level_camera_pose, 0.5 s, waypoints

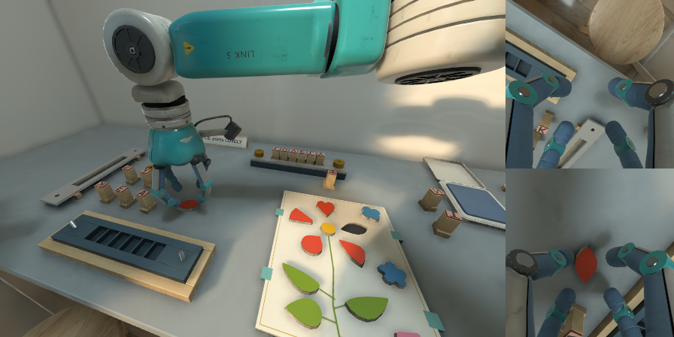R -116 215 255, 0 100 1, -52 1 -86, 42, tips 0 -28 123, 28 0 123, 0 28 123, -28 0 123. L -338 125 146, 1 100 0, -45 1 -89, 47, tips 0 30 123, 30 0 123, 0 -30 123, -30 0 123. Base. Head -10 33. Camera 260, 0 55 84, 100 0 0
R471554314500600501448501414042t500500500i500500500m500500500r500500500 L415531286501600500455501411047t500500500i500500500m500500500r500500500 B500500500 E500500

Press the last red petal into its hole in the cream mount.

R470556314500600501445501417042t500501500 L415531286501600500454501411046 B499500500
